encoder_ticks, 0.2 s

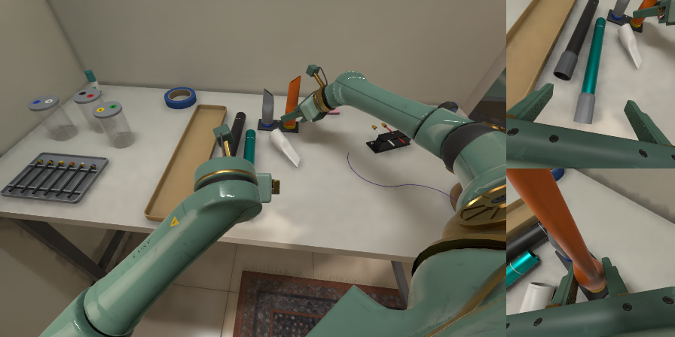R joints 37 66 -23 74 104 -49 -19, 613 -536 47, 72 19 -67, 26 -96 1, 36. L joints 60 -16 -71 94 48 -105 77, 441 -231 99, 50 -46 -74, -65 -76 3, 110. Torso joints 230. Camera 177 -50 488, 54 -42 -73, -62 -79 0
2465,2795,1783,2888,3228,1489,1831,36,2727,1866,1242,3115,2590,858,2925,110,230

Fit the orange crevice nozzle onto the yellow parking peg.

2468,2796,1781,2890,3223,1487,1835,0,2728,1866,1243,3115,2590,857,2926,110,230
